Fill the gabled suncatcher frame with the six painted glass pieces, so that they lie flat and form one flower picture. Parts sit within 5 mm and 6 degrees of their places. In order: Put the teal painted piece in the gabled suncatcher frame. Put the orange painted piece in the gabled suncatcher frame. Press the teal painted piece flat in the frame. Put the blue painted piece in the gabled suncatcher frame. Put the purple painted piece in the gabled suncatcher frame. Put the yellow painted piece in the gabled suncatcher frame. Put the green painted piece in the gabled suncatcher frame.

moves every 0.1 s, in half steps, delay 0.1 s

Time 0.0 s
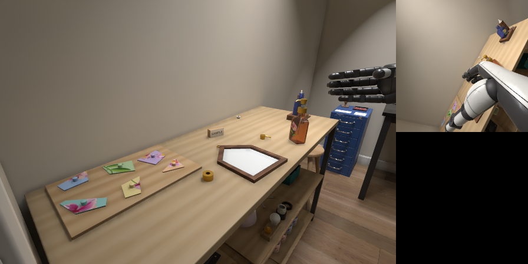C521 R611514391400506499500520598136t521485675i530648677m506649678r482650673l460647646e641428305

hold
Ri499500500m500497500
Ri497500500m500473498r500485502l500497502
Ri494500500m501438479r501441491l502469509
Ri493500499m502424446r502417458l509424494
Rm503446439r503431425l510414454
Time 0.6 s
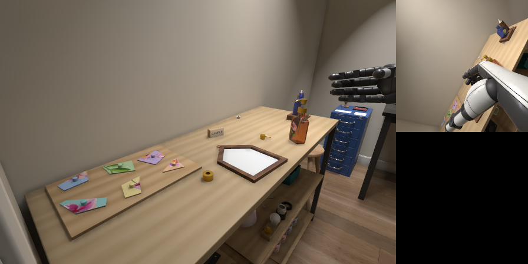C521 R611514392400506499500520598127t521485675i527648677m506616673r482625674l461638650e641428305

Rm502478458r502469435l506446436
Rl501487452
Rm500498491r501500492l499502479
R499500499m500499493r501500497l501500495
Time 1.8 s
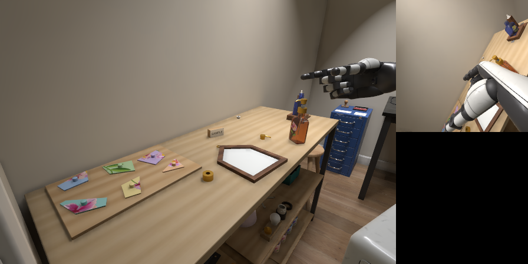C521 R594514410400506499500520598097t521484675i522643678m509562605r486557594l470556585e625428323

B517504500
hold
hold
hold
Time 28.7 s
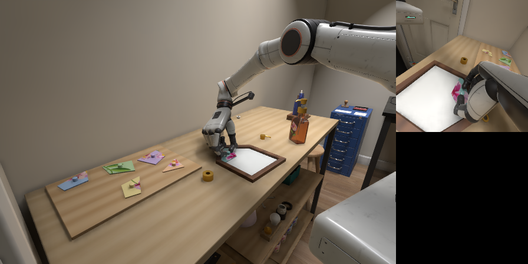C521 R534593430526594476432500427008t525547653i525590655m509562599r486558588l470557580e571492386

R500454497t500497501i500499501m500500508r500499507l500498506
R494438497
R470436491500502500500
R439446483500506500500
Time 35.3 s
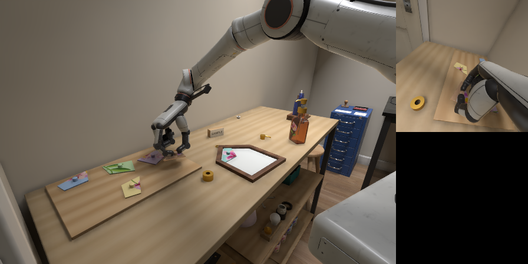C521 R485580408516595472413500450002t525550654i526582657m509563595r486559585l470557577e556476371

R546486519500560500500
R544492517500564497500
R544496518499564496500
R543498516499564496500
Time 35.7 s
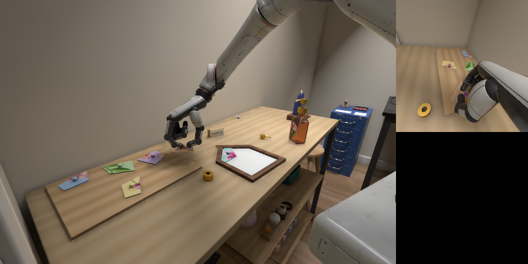C521 R493576412503594467400501492001t525549654i526581657m509563596r486559585l470557577e567459367

R541500515500562494500
R540498513501562493500
R538498515501562493500
R540498513501562493500
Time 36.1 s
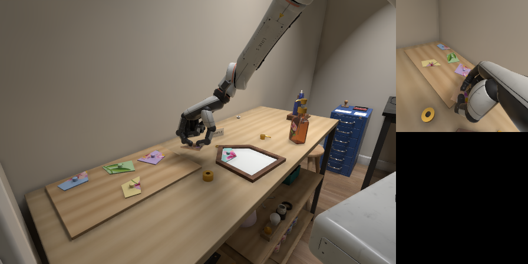C521 R502576416490594466408505539001t525549654i526581657m509563596r486559585l470557577e575448360

R540498513501562493500
R540498513501562493500
R540498513501562493500
R538498512501560493500
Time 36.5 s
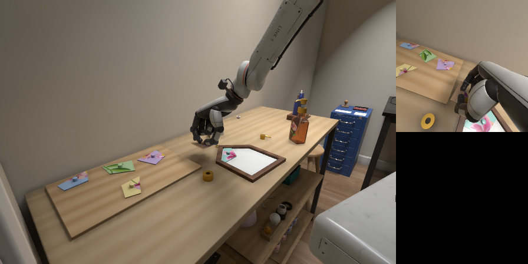C521 R510576420479594473438509578001t525549654i526581657m509563596r486559585l470557577e580439351

R537500511501560493500
R538500512501562493500
R538500512503562494500
R538500512503562494500
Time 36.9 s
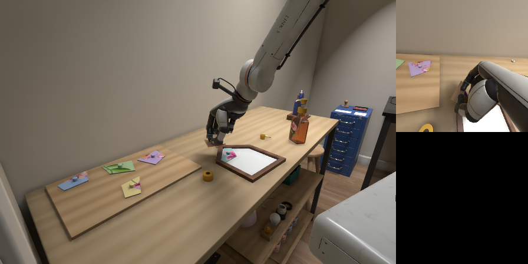C521 R518576423472595484480511597001t525549654i526581657m509563596r486559585l470557577e581435344

R538500512504564496500
R537500511504562496500
R536500512504562496500
R536502512504562496500
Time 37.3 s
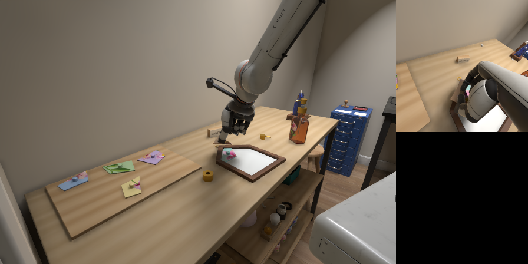C521 R527576427470595500528509596001t525549654i526581657m509563596r486559585l470557577e579433340

R536502512507562496500
R534500513507562496500
R534500513507562498500
R533502515507562498500
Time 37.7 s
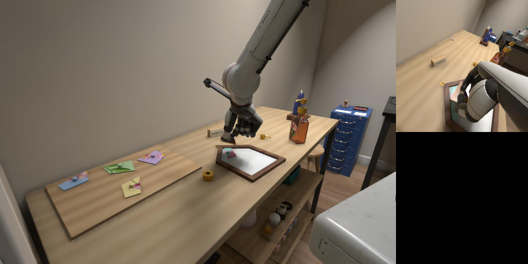C521 R537576431476595519573504568001t525549654i526581657m509563596r486559585l470557577e573436342

R533506515506560497500
R530510515506558497500
R527516515504552499500
R523528514503538497500
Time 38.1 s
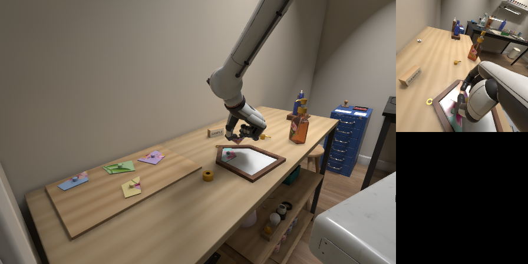C521 R544577434487594531594502534001t525549654i526581657m509563596r486559585l470557577e568441346

R520538511501526496500
R511534505
R501524501
R500514500
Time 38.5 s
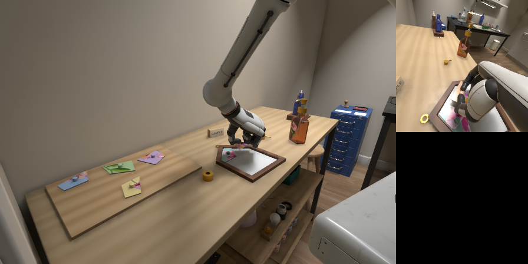C521 R549585437496594534599500514001t525549654i526581657m509563596r486559585l470557577e563448353

R500508500
hold
R500500500499498501500
hold
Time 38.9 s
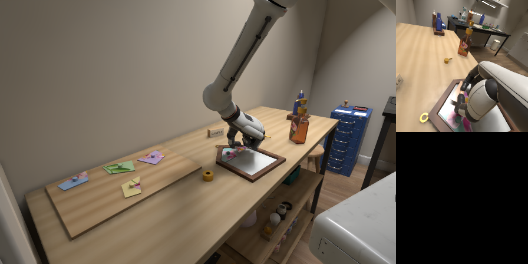C521 R549587437496594534599499514001t525549654i526581657m509563596r486559585l470557577e562450354

hold
hold
R501500499500502500500
R503504497500504500500
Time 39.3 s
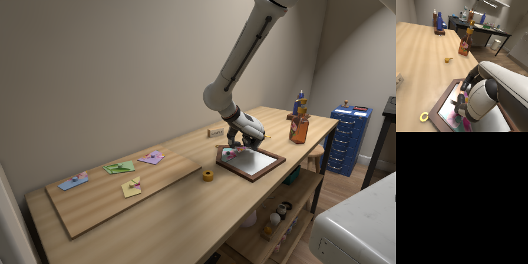C521 R548587437495594533599500515001t525549654i526581657m509563596r486559585l470557577e562450354

R501512499500504500500
R501516499500504500500
R501516499
R501512499
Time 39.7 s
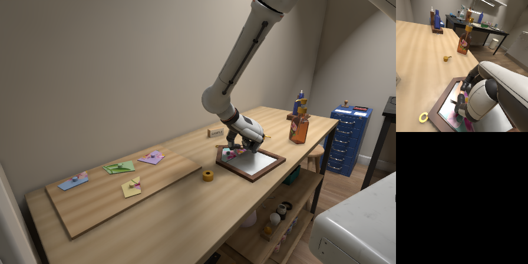C521 R549590437496594533599500512001t525549654i526581657m509563596r486559585l470557577e561452355

R501508499501500501500
R501508499
R497506506
R493504516
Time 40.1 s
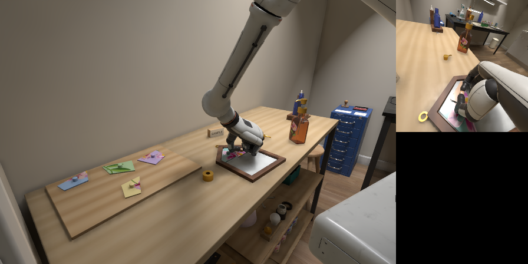C521 R548593437496594534599500512001t525550654i526581657m509563596r486559585l470557577e560454357

R493504516
R497502511
R500504506
hold
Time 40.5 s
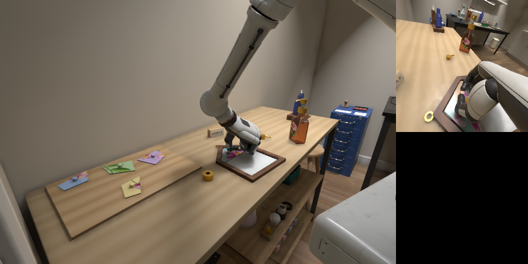C521 R547593440496594534599500512001t524550654i526581656m509563596r486559585l470557577e560455358

R503504497
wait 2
Ri500499500r500500501
R503502497t500501500r500500501
R503500497t500499500i500501500r500500499
R501498499t500498500r500500499
R501494499t500498500i500502500
R501488499t500501500i500499500
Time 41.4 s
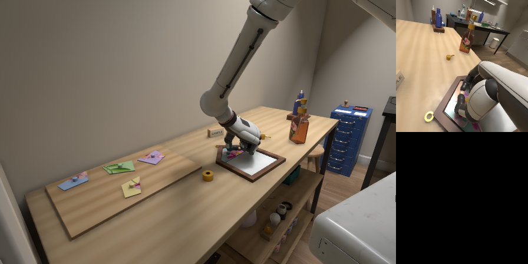C521 R547593440496594534599500512003t525549654i526582656m509563596r486559585l470557577e560455358

R503478497t500497500i500503500
R501470499t500496500i499506500m500499504r500500503l500499502
R497454497t500496501m500499507r500498504l500499505
R487444493500498500500i499504500m500499507r500497505l501499506
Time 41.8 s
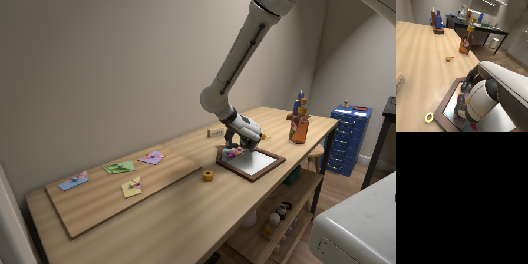C521 R547589440496594534599500512007t524546654i526585656m509562597r486559586l469557578e561452356

R457450481500490500500m500500503r500498504l501499504
R429464467500480500500m500500503r500500503
R404478458500470500500r500501502l500500501
R396490455500464500500r500501502l500500501
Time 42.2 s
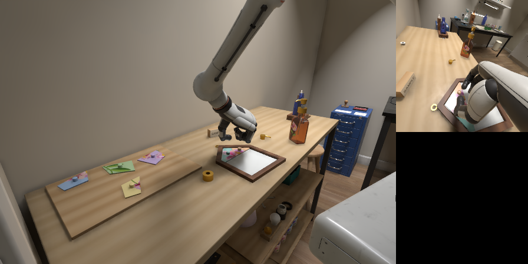C521 R538579436493594533598500519010t524544655i525590656m509561603r486556591l470555583e561447349

R393498453500462500500
R389498451500458500500
R389498451499458501500
R392498454499460501500
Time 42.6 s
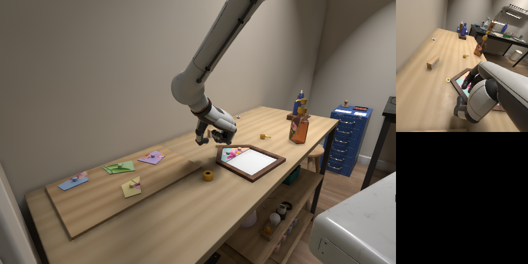C521 R513577425485594530589499547010t524544655i525590656m509561605r486557593l470555584e555447341

R390500453499460504500
R390498453499462504500
R392498454500462503500
R389498454500460503500
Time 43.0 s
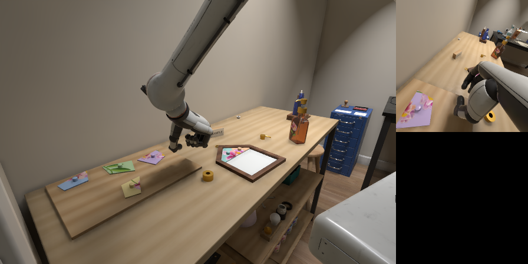C521 R485577413476594523569500573010t524544655i525590656m509561605r486557593l470555584e547449334

R392498454499462504500
R390496453500462506500
R389496454500462506500
R389496454501464504500
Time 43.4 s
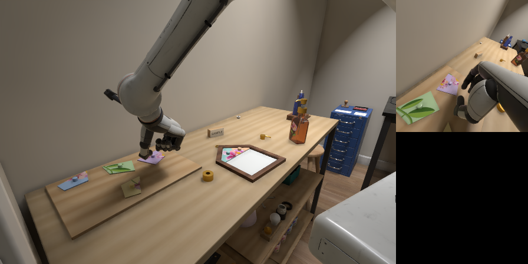C521 R463578404471594516548500588010t524544655i525590656m509561605r486557593l470555584e543452331

R387498456501464504500
R392498457500464506500
R399496458500468506500
R407496461501472504500
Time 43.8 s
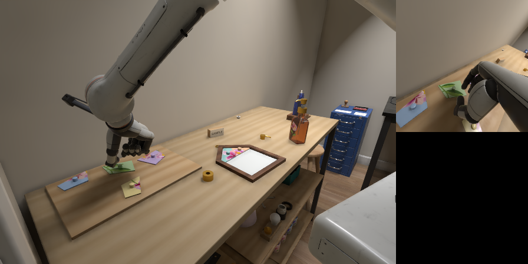C521 R438578394467594508523500597010t524544655i525590656m509561605r486557593l470555584e536458328

R424496469501478504500
R437496476500482506500
R457496484500490506500
R476498491
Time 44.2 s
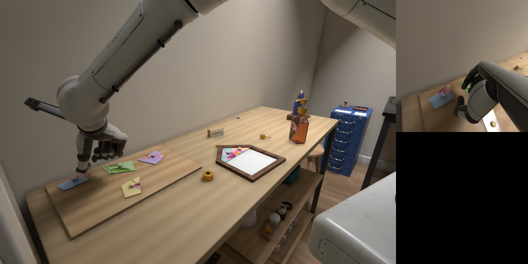C521 R420577386465594502506500600010t524544655i525590656m509561605r486557593l470555584e531465326

R489498495500498503500
R496498499
hold
R500496500
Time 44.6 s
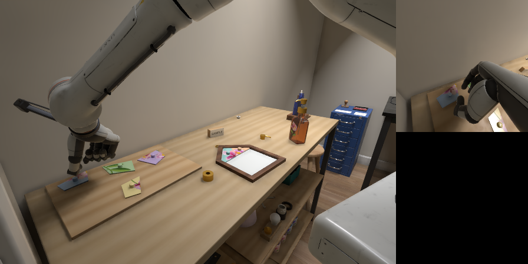C521 R416578384464593502504500600010t524544655i525590656m509561605r486557593l470555584e529467326

hold
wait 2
R493506502
R483514503
R473524505
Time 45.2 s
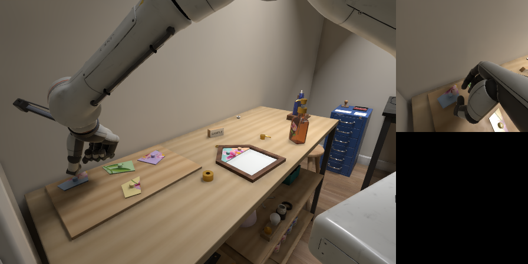C521 R415578385463593502504500600010t524544655i525590656m509561605r486557593l470555584e529468326

R466530506
R470534505
R477534503
R487530502
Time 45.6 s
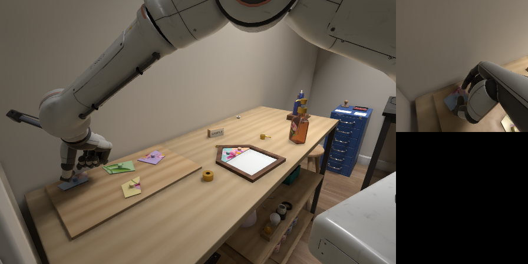C521 R408585386464593501504500600010t524544655i525590656m509561605r486557593l470555584e524479327

R496524501
R501516501
R501510501
hold
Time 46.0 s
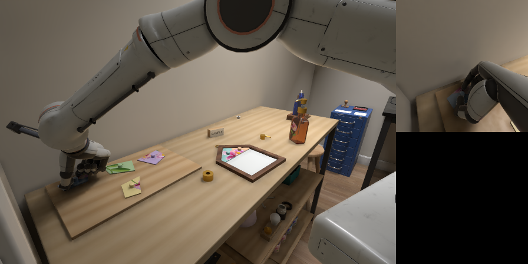C521 R406591386464593501504500600010t524544655i525590656m509561605r486557593l470555584e522485327

hold
Rt500502500i500498500
Rt500504500i500496500
hold
Rt499503501i500496501
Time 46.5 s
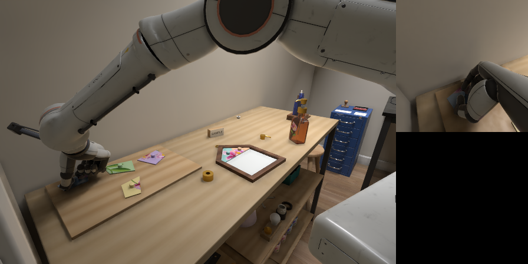C521 R406591386463593502504500600006t525547654i525587656m509561605r486557593l470555584e522485327

Ri500496501
R504502499t499497500i500496500
Ri501495500
Ri501495500
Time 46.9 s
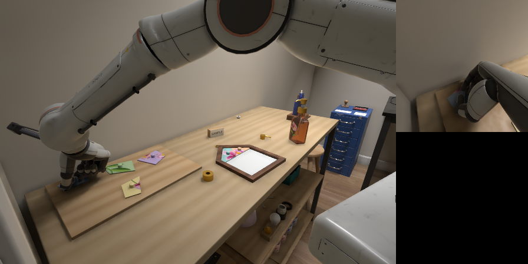C521 R406591386463593502504500600003t525547654i526582656m509561605r486557593l470555584e522485327

Rt500498501
Rt500502501i500500499
Rt500505499i500498498m500501497r500501497l501501497
Rm500499495r500500496l501501496
Rt500504500i500496499m500500495r500500496
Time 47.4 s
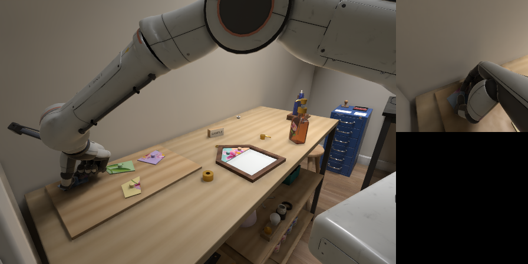C521 R406591386463593501504500600002t525548654i526580656m509562604r486557593l470556584e522485327

Rt500503500m500500495r500500496l501501496
Rm500500495r500500496
Rm500500496r499501496l500501497
Rm500500496r499501496l500501497
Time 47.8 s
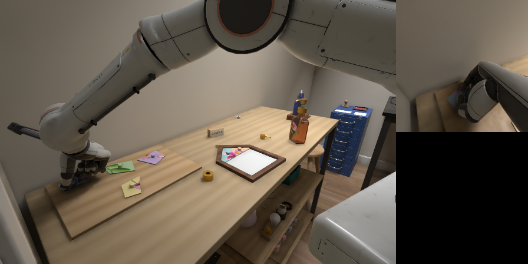C521 R406591386463593502504500600001t525549654i526580656m509562597r486557587l470557579e522485327

Rm500500496r500501496l500501497
R503498497i501497499m500501497r500501497l500501497
R504494499t500502500i501498499r500502498l500500499
R503482500m500501500r499502500
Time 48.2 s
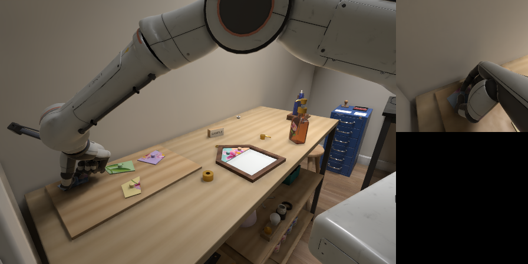C521 R406591386463593502504500600001t525549654i526580657m509562592r486558582l469558575e522485327

R503468500t500501500i500498499m500500502r499501502l501499502
R508450500m500500503r500499503
R521440501m500500503l501499502
R551444510500502500500t500502499
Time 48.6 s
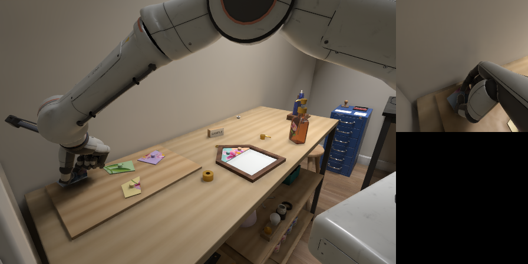C521 R407586386463593502504500600002t525548655i526580657m509562594r486559584l469558576e523481327

R585458518499504499500
R611476523499506499500
R625486526499508499500
R629496524500508497500
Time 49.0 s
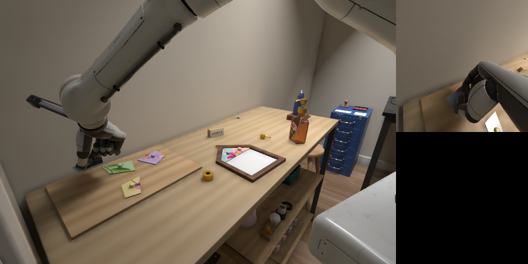C521 R423576390463593503506500600002t525548655i526580657m509563595r486559585l470557577e533463328

R628498526500508497500
R628500526500508497500
R632500527500508497500
R632500527499506499500
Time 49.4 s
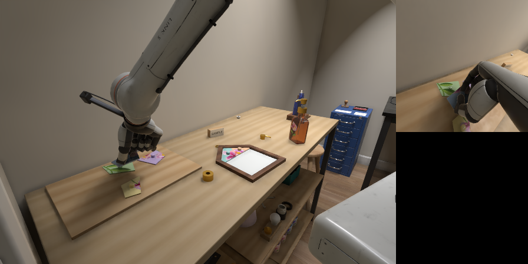C521 R450576395463593505512500599002t525548655i526580657m509563595r486559585l470557577e545449329

R631500526499506499500
R629500527501508499500
R628500526501508499500
R631500526499508499500
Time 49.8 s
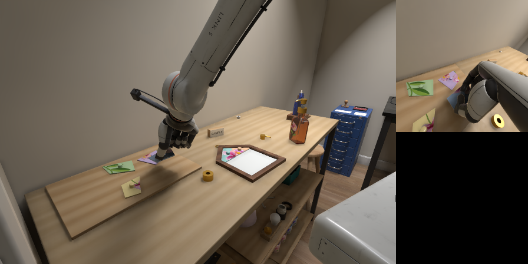C521 R477576401463593507517500599002t525548655i526580657m509563595r486559585l470557577e558439331

R628498526499510499500
R629500527501510499500
R628500526501510499500
R628502526500512500500
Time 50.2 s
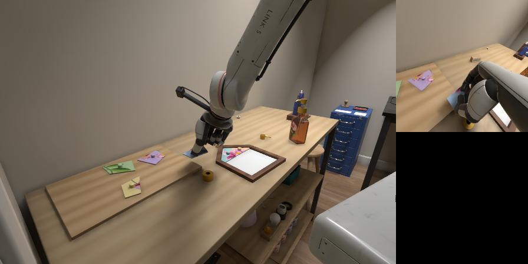C521 R505576407464593509523500597002t525548655i526580657m509563595r486559585l470557577e571433331

R625504526500514500500
R616510523501514499500
R605518521501512499500
R580530515501510499500
